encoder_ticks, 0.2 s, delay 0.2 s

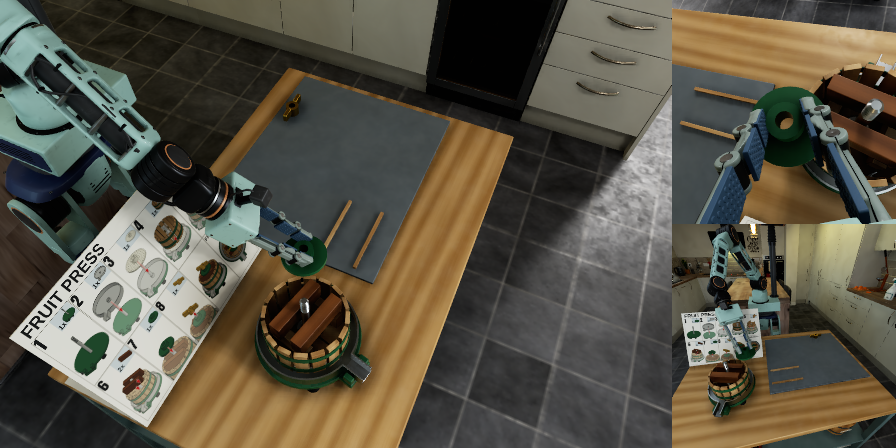R joints 37 36 24 96 34 27 104, 678 -86 1087, 56 31 -77, 47 -88 -1, 35. Torso joints 449. Base. Camera 948 -500 1867, -25 51 -82, 90 43 0
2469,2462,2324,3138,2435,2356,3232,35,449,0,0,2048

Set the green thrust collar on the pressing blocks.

2422,2479,2222,3031,2422,2377,3351,0,449,0,0,2048
